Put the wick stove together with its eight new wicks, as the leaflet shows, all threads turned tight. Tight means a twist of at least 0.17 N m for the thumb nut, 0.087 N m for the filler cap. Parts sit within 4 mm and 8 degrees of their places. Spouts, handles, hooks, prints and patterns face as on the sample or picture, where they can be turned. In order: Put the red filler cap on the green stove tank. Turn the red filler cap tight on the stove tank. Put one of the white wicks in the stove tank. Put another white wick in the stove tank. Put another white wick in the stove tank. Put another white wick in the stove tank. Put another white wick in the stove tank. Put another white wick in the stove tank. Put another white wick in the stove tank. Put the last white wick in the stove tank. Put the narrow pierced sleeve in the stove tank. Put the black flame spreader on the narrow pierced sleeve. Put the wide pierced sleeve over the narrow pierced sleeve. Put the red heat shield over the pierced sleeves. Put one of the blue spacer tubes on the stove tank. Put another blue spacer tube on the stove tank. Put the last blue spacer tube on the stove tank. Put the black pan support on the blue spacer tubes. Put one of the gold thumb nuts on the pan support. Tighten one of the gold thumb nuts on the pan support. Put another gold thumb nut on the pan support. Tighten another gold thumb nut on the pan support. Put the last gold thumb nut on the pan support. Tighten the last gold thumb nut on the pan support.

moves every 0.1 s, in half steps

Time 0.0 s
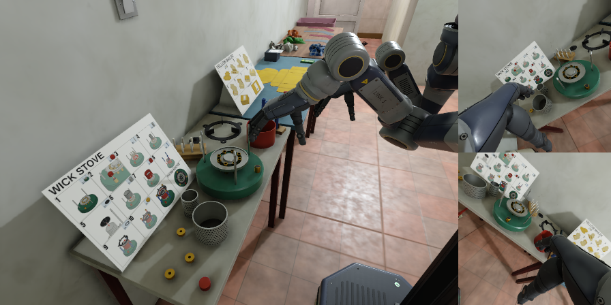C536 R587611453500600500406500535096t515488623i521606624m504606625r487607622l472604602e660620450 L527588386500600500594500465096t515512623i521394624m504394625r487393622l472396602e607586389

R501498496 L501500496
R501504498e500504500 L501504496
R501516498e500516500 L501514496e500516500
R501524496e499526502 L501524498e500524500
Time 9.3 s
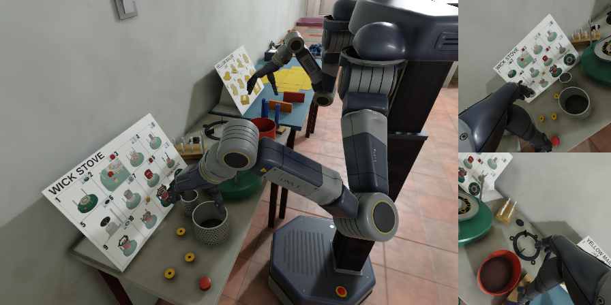C536 R531616518500600500402500519096t515488623i521606624m504606625r487607622l472604602e603624529 L478613357500600500589500454096t515512623i521394624m504394625r487393622l472396602e564604336

hold
hold
hold
hold
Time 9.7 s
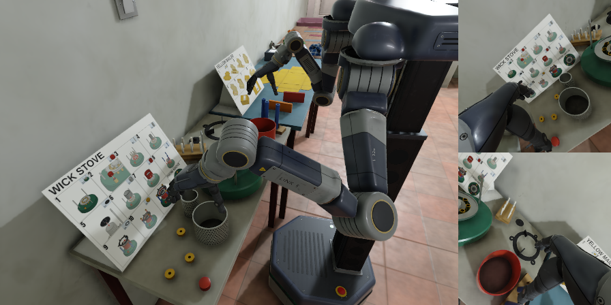C536 R531616519500600500402500519096t515488623i521606624m504606625r487607622l472604602e603624529 L478613358500600500589500454096t515512623i521394624m504394625r487393622l472396602e564604336

Li501500500r500505501
Lm501500500r500528499l501515506
Li502500500m502500500r501560478l505546502
Lr502557452l507562477
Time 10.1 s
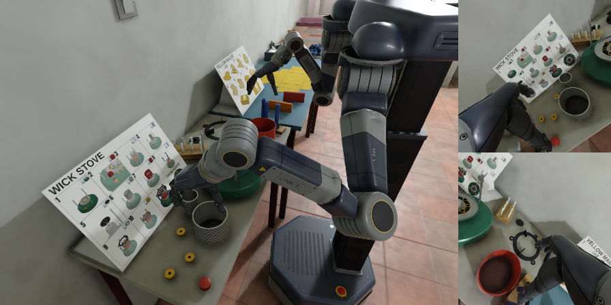C536 R531616519500600500402500519096t515488623i521606624m504606625r487607622l472604602e603624529 L478613358500600500589500454096t515512623i523395624m505394625r486443610l474431608e564604336

Lr504531448l506545453
Lr502506469l503516461
Lr500500489l500500480
Lr500500498l500499494
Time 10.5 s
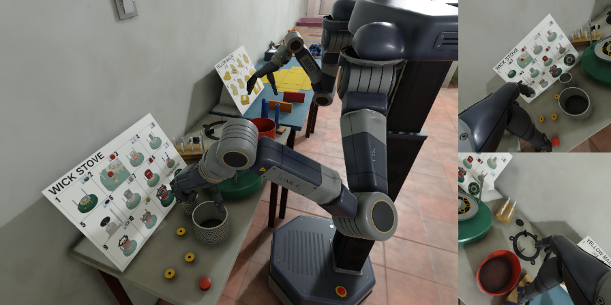C536 R531616519500600500402500519096t515488623i521606624m504606625r487607622l472604602e603624529 L478613357500600500589500454096t515512623i523394624m506394625r490460567l478461562e564604336

R495504496t500506501i500494501m500493500r500493500l500495503 L501506498t500494501i500510501m500507500r500500499l501500497
R480512481t500512501i500488501m500488500r500488500l500491505 L502524490t500488501i500515501m500512500
R466520467500496500500t500512501i500486501m500488500r500488500l501491504 L502546479500502500500t500488501i501513500m500512500
R458526460500486500500t500512500i500489500m500488500r500488500l501490504 L499568470500504500500t500487500i501511500m500512500
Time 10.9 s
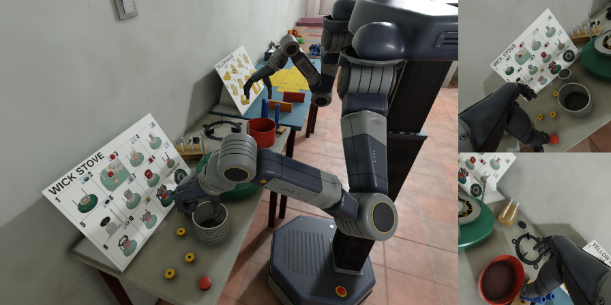C536 R526618515500600500402501518080t515499624i521593626m504595625r488595622l472596607e600625529 L478619355500600500588500453079t515501624i523409625m506405625r490460566l479461560e566607338

R453530456499478502500t500512500i500489500m500488500r500488500l500492503 L499580465500504500500t500488500i500512500m500512500
R450532452499470502500t500512500i500489500m500488500r500488500l500487502 L499584463500504500500t500487500i500512500m500512500e519522518
R445534448499466502500t500512500i500489500m500488500r500488500l500487501 L499586463499506502500t500488500i500506500m500512500e516516515
R437536443499466502500t500502500i500499500m500499500r500495500l500494499 L499586463t500491500i500505500m500505500
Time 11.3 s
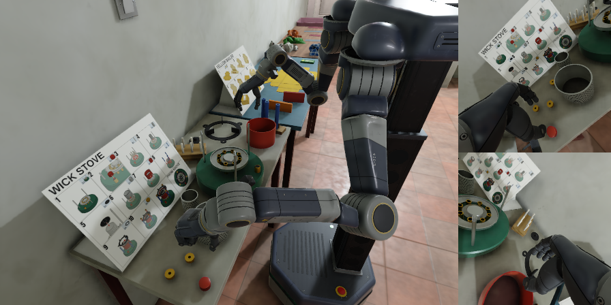C536 R512627502500600500400500493048t515515624i521578626m504579625r488578622l473579610e594624530 L477641346500600501586500449047t515484624i524422625m506422625r490460566l479461560e569612343

R432538439499466502500t501515498i500493499m500496499r500495500l500497499 L499584463500504500500t500497500m500505500
R431540436499466504500t500503500i500496500m500496500l500498500 L499582463498504499500t500502500i500501500m500501500
R431542436499468504500t500502500i500496500e442482516 L499576470497504501500t500495499i500503499m500505499r500500499l500500499
R432542439499468502500t500508499i500495499m500498500e436476515 L500558478t500499500i500501500m500502500r499500500
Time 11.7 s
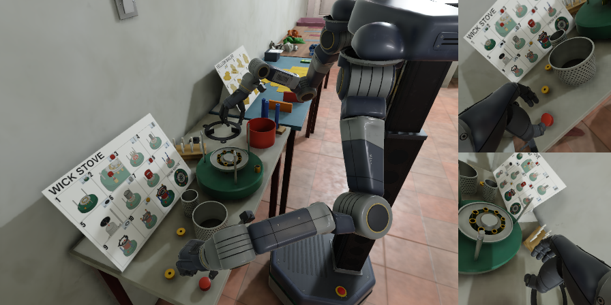C536 R496636488500600500405500468040t515520624i521574625m504575625r488575622l472577609e582621534 L476659338500600500585500447040t515481624i524426625m506426625r490460566l479461560e569614346

R435538442499466502500t500499500i500500499m500499500e434476508 L502536490500502500500t500495500i500503500m500503500r500500499
R441536447499464504500i500501500e438476504 L503516497t500501500i500499500m501499500r500500501
R446534451499468504500e442478501 Li500499500
R449530454499474504500 Lm500499500
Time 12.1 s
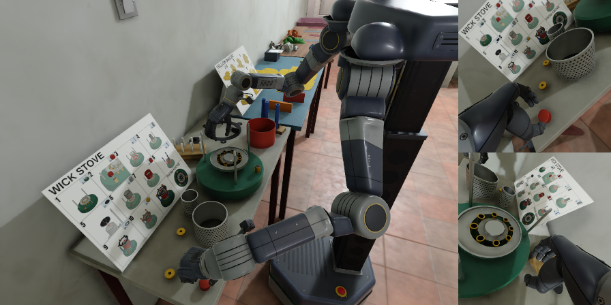C536 R483645476499600500416499445040t515520624i521574625m504575625r488575622l472577609e567615536 L476662337500600500584500446040t515481624i524426625m507425625r490460566l479461559e568615346

R454530458499480504500 L502496501
R461528467497490501500
R474522479497496501500
R489510489
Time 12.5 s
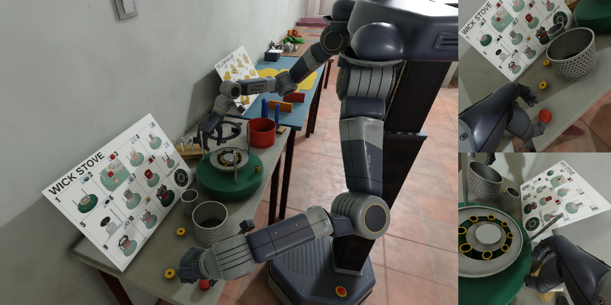C536 R475651469499600499421499439040t515519624i521574625m504575625r488575622l472577609e558612532 L476662337500600500584500446041t515481624i524425625m506425625r490460566l479461559e568615346

hold
hold
hold
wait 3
R503498503
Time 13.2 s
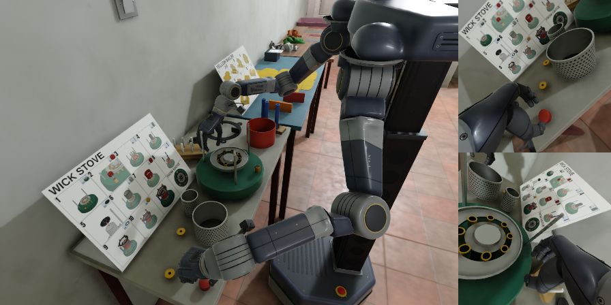C536 R475651469499600499421498439040t515519624i521574625m504575625r488575622l472577609e558612532 L476662337500600500584500446041t515481624i524425625m506425625r490460566l479461559e568615346

R505498504
hold
hold
L502514501
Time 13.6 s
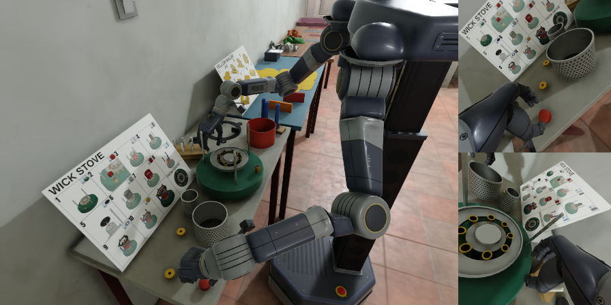C536 R476651469498600499421498439040t515519624i521574625m504575625r488575622l472577609e558612532 L476662337500600500584500446041t515481624i524425625m506425625r490460566l479461559e568615346

L502530501
L504532501
L504524501
L502522501
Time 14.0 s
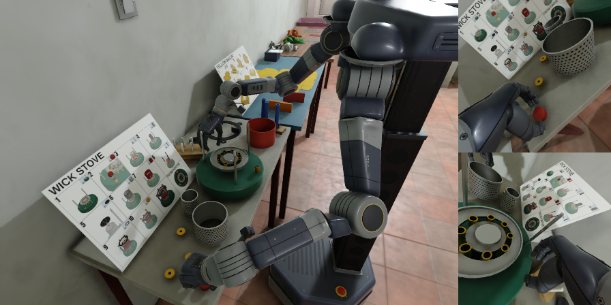C536 R476651469499600499421498439040t515519624i521574625m504575625r488575622l472577609e558612532 L476668337500600500584500447041t515481624i524425625m506425625r490460566l479461559e568616348

L501520503
L503512503
hold
hold
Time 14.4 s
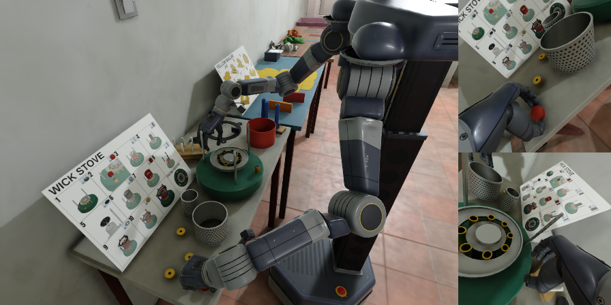C536 R476651469498600499421498439040t515519624i521574625m504575625r488575622l472577609e558612532 L476671337500600500585500447041t515482624i524426625m506426625r490460566l479461559e568616348

Lt500499501
L502504501t500496500i500503500m500503500
L502502501t500495500i500504500m500504500
L502498501t500495500i500504500m500504500
Lt500495500i500504500m500504500
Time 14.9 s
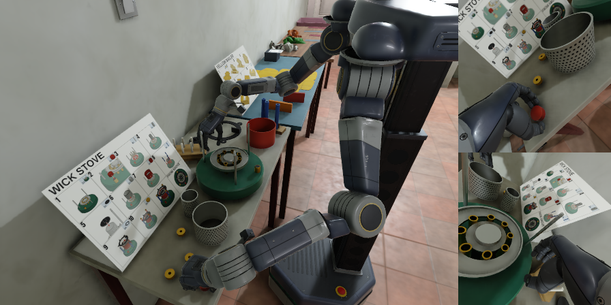C536 R476651469499600499421498439040t515519624i521574625m504575625r488575622l472577609e558612532 L476671337501600500584500446035t515479624i524429625m506429625r490460566l479461559e567616348

Lt500495500i500504500m500504500
Lt500495500i500504500m500504500
Lt500495500i500504500m500504500
Lt500499500i500499500m500504500
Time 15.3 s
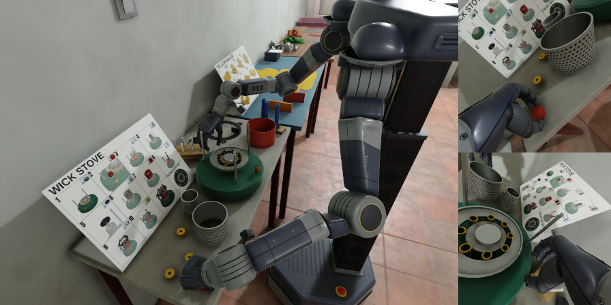C536 R476651469499600499421498439040t515519624i521574625m504575625r488575622l472577609e558612532 L476671337500600500584500446028t515476625i524433625m506434625r490460566l479461559e568616348

Lt500498499i500501500m501500500
L501494503t500492498i500503499m500501499r500500499
L503474503499502502500t501486497i499506499m500504498r500500497l500499498e504492491
L504448501499504502500i499506499m499506498l501500497
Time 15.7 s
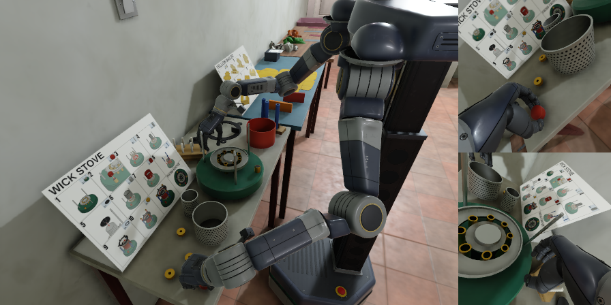C536 R475651469499600499421498439040t515519624i521574625m504575625r488575622l472577609e558612532 L476668337500600500584500446025t515474624i524433625m506434625r490460565l479461559e568616348

L505420504500506500500r500500497l501499497
L507402509500508500500i499507498m500506498r500500497l501499498
L509396516500510500500t501488497m500506498r500500497l500500498e498474471
L511398526500510500500t502486497i499508498m500507498r500500497l500500498e497472471
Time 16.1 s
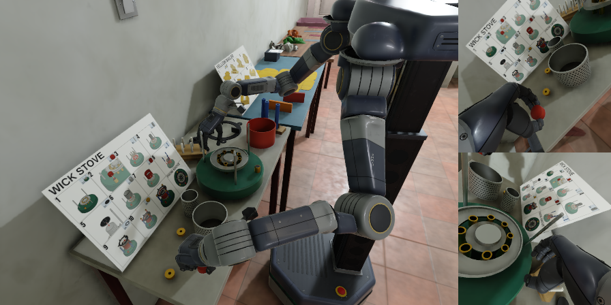C536 R476651469499600499421498439040t515519624i521574625m504575625r488575622l472577609e558612532 L477652338499600500581500442025t515474624i524433625m506435625r490460562l479460556e569611343

L516402536501510498500i499507498r500500497l500500498e496476477
L521408545501512498500l500499498e495480481
L525416557500514500500t501486496r500499497l500499498e498484484
L527424567502512501500
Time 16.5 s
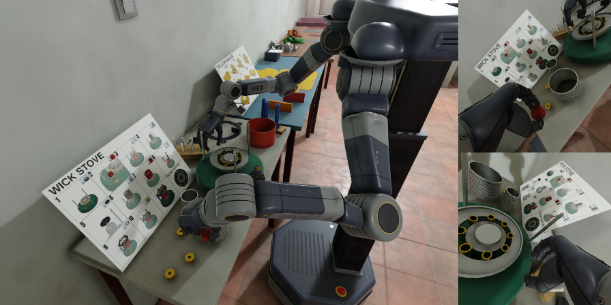C536 R476651469499600499421498439040t515519624i521574625m504575625r488575622l472577609e558612532 L481628349500600499575500434024t515474624i524433625m506435625r490460558l479459552e569607338

L533434575502512501500
L536446583500514500500r499499499l500499499
L538460588501512498500e496500500
L540470593501512498500e494504504
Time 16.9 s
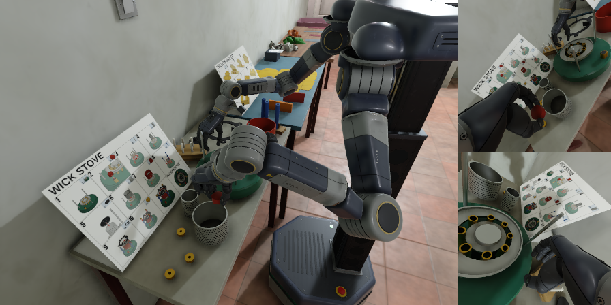C536 R476651469499600499421498439040t515519624i521574625m504575625r488575622l472577609e558612532 L488617364499600499569500428024t515473624i524433625m506435625r490459557l478458551e568607338

L542478596500512500500t501489498m500505498r500498499e492510510
L542486596502512501500t500490498i499506499e490512513
L542494596503510499500t500491498i499505499m500504498e488514515
L542498596501510498500t501489498e483514517
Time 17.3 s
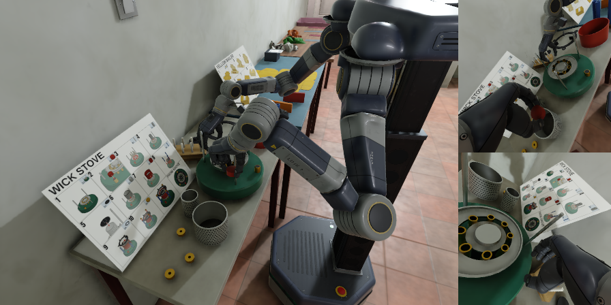C536 R476651469499600499421498439040t515519624i521574625m504575625r488575622l472577609e558612532 L498613388500600500562500421025t515474624i523434625m506435625r490457556l478458551e566609341

L542502596500510500500t501490498e480514518
L542508596500512500500e479514520
L542514596502512501500e477516525
L540520593502512501500
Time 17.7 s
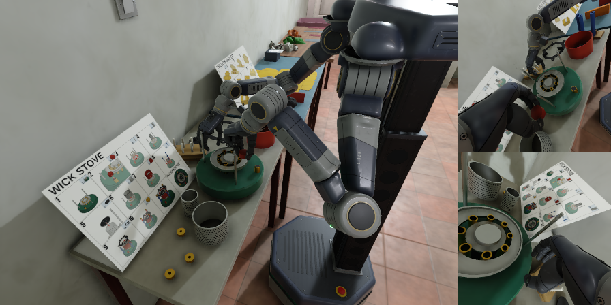C536 R476651469499600499421498439040t515519624i521574625m504575625r488575622l472577609e558612532 L507615409500600500555500416025t515474625i523433625m506435625r490457556l478458551e562613346

L539528591500514500500
L538538588500514500500
L537552581502512501500t501489497i500506498m500505498
L532564571502510501500t501487497m500506498e524526533
